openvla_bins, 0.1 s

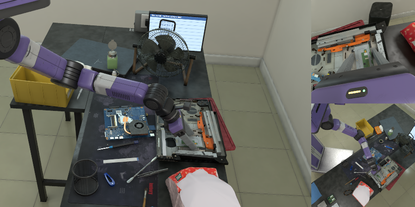R 142 143 1428, 55 64 55, 5 63 -78, 68. Camera 1020, 7 -78 -62

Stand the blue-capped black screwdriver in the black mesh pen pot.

129 124 125 128 128 128 158
